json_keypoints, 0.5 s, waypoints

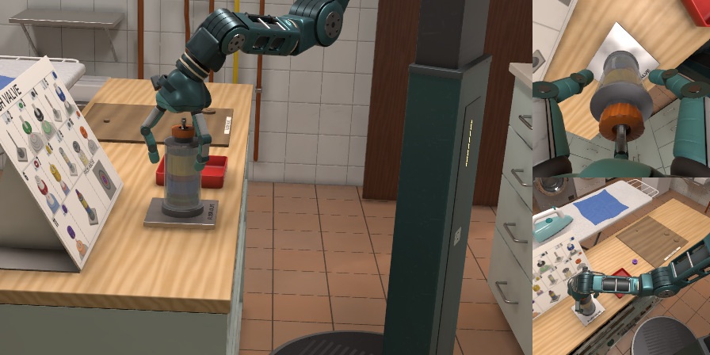R 235 470 120, 0 0 -100, -80 -60 0, 85, tips 0 -51 152, 44 25 152, -43 25 152. Base. Camera -610 1795 618, 43 -84 -32, -88 -46 4
{"arm": {"points": [234.4, 470.2, 240.0, 276.5, 501.2, 120.0, 192.9, 438.5, 120.0], "thumb": [0.0, -50.9, 152.2], "index": [43.8, 25.3, 152.2], "middle": [-43.5, 25.1, 152.1]}, "base": [0.0, 0.0, 0.000]}

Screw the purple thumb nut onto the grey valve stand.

{"arm": {"points": [234.5, 470.3, 263.7, 278.0, 502.5, 143.8, 191.5, 437.5, 143.7], "thumb": [0.0, -52.5, 152.1], "index": [45.4, 26.6, 152.1], "middle": [-45.1, 26.4, 152.1]}}
